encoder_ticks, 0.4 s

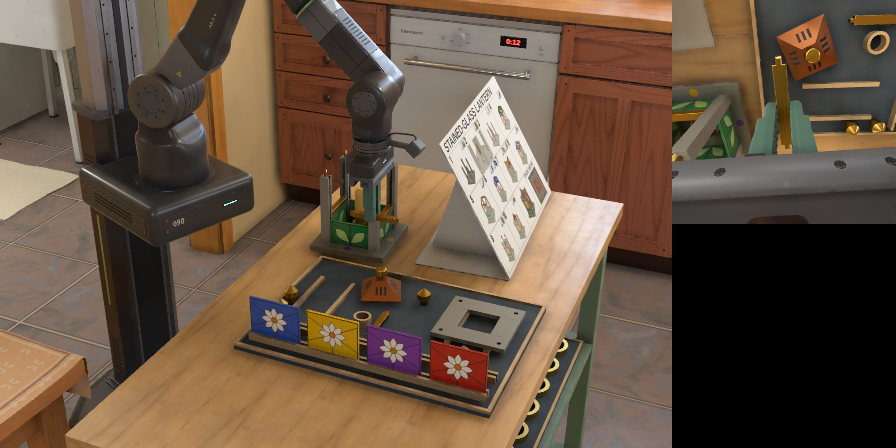R joints -24 41 93 0 46 -1, 517 133 157, 0 0 -100, 42 -91 0, 11. Torso joints 487. Base. Camera 1669 -991 958, -66 59 -46, 67 74 -1
1774,2512,3105,2048,2572,2036,11,487,0,0,2048

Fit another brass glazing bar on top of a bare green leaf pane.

1645,2375,3227,2052,2588,2162,0,487,0,0,2048
